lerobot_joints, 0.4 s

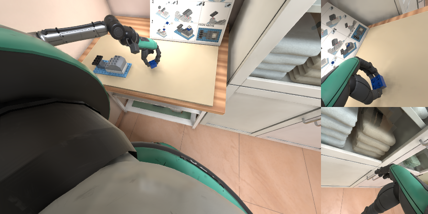R joints 98 80 -97 111 -121 58 -129, 527 -359 115, -1 0 -100, 99 -17 -1, 96, tips 15 -12 123, 21 106 124, 4 106 125, -13 107 122, -28 104 102. L joints -41 82 33 119 78 -42 0, 441 349 55, 1 0 -100, -91 42 -1, 26, tips 15 -25 124, 24 -65 125, 6 -66 125, -10 -40 59, -21 -39 54. Torso joints 235. Base. Camera 112 39 465, 32 30 -90, 56 -82 -8
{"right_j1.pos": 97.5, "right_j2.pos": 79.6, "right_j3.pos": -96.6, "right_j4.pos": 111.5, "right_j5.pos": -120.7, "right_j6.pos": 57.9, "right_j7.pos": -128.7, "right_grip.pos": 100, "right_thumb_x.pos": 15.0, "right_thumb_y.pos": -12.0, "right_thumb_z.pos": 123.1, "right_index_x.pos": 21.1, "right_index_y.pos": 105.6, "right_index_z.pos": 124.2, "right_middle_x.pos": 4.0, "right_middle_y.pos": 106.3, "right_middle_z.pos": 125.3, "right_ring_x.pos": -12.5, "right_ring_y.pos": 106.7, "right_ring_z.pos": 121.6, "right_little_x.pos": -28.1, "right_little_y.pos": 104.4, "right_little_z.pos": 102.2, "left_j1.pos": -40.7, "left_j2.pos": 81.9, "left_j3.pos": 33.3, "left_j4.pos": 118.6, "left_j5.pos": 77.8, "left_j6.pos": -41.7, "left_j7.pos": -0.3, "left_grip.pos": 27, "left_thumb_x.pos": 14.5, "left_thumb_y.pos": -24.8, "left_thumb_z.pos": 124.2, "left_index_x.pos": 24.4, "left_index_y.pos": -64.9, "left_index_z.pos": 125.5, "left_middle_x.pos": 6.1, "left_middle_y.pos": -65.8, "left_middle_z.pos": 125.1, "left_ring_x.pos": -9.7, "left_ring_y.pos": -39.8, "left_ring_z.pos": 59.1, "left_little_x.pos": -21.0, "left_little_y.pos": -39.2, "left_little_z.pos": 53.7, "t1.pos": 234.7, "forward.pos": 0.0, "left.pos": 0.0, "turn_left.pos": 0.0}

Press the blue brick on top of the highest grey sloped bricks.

{"right_j1.pos": 97.5, "right_j2.pos": 79.7, "right_j3.pos": -96.7, "right_j4.pos": 111.5, "right_j5.pos": -120.7, "right_j6.pos": 57.9, "right_j7.pos": -128.7, "right_grip.pos": 100, "right_thumb_x.pos": 14.9, "right_thumb_y.pos": -12.0, "right_thumb_z.pos": 123.1, "right_index_x.pos": 21.1, "right_index_y.pos": 105.6, "right_index_z.pos": 124.3, "right_middle_x.pos": 3.9, "right_middle_y.pos": 106.3, "right_middle_z.pos": 125.3, "right_ring_x.pos": -12.6, "right_ring_y.pos": 106.7, "right_ring_z.pos": 121.6, "right_little_x.pos": -28.2, "right_little_y.pos": 104.3, "right_little_z.pos": 102.2, "left_j1.pos": -38.9, "left_j2.pos": 77.0, "left_j3.pos": 39.0, "left_j4.pos": 121.2, "left_j5.pos": 77.7, "left_j6.pos": -50.2, "left_j7.pos": 0.7, "left_grip.pos": 11, "left_thumb_x.pos": 17.8, "left_thumb_y.pos": -55.3, "left_thumb_z.pos": 113.0, "left_index_x.pos": 21.7, "left_index_y.pos": -48.1, "left_index_z.pos": 119.5, "left_middle_x.pos": 5.4, "left_middle_y.pos": -51.0, "left_middle_z.pos": 119.1, "left_ring_x.pos": -9.7, "left_ring_y.pos": -41.1, "left_ring_z.pos": 57.0, "left_little_x.pos": -20.9, "left_little_y.pos": -39.8, "left_little_z.pos": 52.0, "t1.pos": 234.9, "forward.pos": 0.0, "left.pos": -0.1, "turn_left.pos": 0.0}
